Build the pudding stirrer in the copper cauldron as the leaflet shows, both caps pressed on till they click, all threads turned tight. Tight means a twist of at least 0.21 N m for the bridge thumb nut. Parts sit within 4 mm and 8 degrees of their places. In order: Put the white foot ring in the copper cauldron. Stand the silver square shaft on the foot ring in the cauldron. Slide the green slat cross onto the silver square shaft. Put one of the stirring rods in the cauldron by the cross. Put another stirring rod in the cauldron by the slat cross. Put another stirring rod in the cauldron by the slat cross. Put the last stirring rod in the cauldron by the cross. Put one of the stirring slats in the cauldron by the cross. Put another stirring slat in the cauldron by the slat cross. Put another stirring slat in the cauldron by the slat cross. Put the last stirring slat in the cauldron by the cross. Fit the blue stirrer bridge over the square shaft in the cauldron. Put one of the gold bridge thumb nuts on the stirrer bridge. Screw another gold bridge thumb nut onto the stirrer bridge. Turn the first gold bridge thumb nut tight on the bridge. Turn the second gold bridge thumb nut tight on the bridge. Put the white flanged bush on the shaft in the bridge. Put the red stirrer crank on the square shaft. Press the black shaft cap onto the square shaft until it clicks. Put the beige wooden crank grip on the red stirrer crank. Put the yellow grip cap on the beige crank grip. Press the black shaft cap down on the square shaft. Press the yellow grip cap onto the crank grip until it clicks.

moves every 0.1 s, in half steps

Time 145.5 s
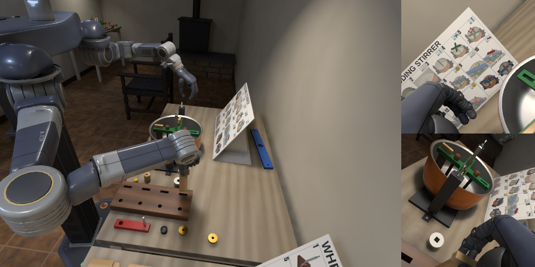C535 R495633381500600500513500599008t515537624i524559625m506560625r490540559l479539554e436576304 L492612495500600500404500528024t515473624i523434626m507434626r490460566l479461560e404573548

hold
Rr500501498l500501499
hold
L497498499
Rr500501499l500501499
R500494507
R499488519e514486504
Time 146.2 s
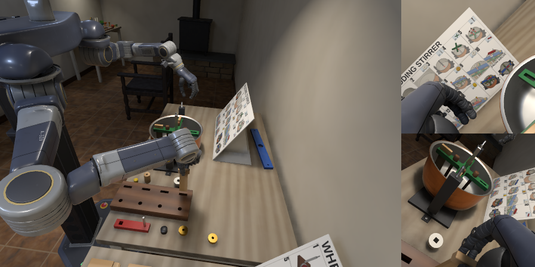C535 R495632381499600500513500599008t515537624i524559625m506560625r490542556l478541551e437575304 L492612496500600500404500528024t515473624i523434626m507434626r490460566l479461560e403573548

R501478538
R504464562500502500500
R504456579e556472533
R505452585501502497500e560466539
R504450588e561464546
